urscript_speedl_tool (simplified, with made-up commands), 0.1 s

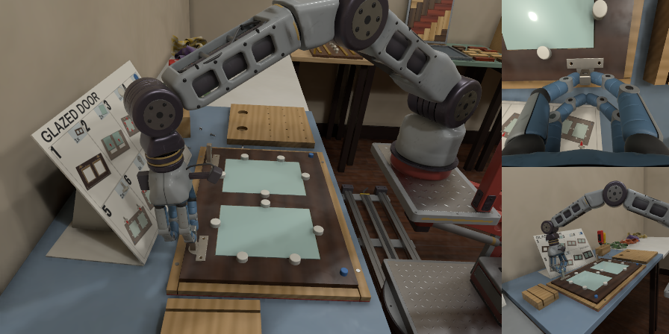R -103 472 522, 14 99 0, 0 0 -100, 10, tips 18 -13 146, 18 13 147, -18 6 144, -18 -4 144. Base. Camera 1356, 3 53 85, 100 -5 0

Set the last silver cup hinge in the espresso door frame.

speedl(in_tool([0.000, 0.000, 0.000, 0.00, 0.00, 0.00]), a=5)
rq_move(231)
set_thumb([0.000, 0.000, 0.000])
set_index([0.000, 0.022, 0.002])
set_middle([0.000, 0.021, 0.001])
set_ring([0.000, -0.022, 0.001])
set_base([0.000, 0.000, 0.00])
